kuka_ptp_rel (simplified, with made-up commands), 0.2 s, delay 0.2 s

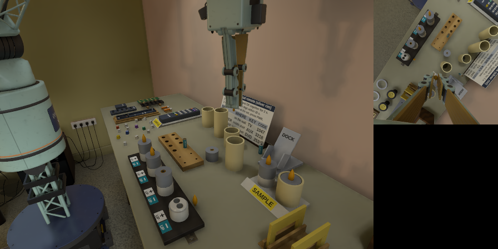R joints 49 50 72 0 57 13, 653 -728 259, 1 -1 -100, 89 46 1, 12. Torso joints 154. Base. Camera 324 -1138 430, 38 82 -42, 90 -44 -6

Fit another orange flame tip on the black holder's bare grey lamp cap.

PTP_REL {A1 1.95, A2 -3.38, A3 5.59, A4 -0.12, A5 -2.04, A6 -6.34}
GRIP(9.6)
